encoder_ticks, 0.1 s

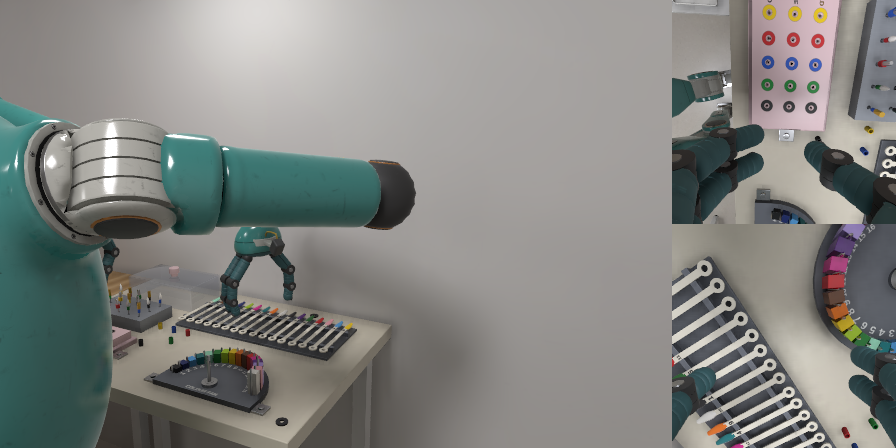R joints 70 62 -60 111 83 -91 -80, 421 -211 107, -1 -1 -100, -79 61 0, 98, tips 0 -59 146, 12 56 147, -12 56 146. L joints 101 51 -88 125 -87 75 85, 331 79 143, 0 1 -100, 99 -16 0, 29, tips 0 24 146, 12 -22 147, -12 -22 147. Torso joints 482. Base. Camera -436 -586 474, 94 25 -23, 26 -96 1
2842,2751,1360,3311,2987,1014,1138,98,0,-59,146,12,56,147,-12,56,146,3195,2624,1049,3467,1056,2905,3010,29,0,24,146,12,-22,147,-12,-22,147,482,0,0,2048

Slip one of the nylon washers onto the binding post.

2837,2738,1360,3264,2973,1026,1176,83,0,-53,146,12,45,147,-12,44,146,3195,2625,1049,3467,1056,2905,3009,29,0,24,145,12,-22,147,-12,-22,147,482,0,0,2048
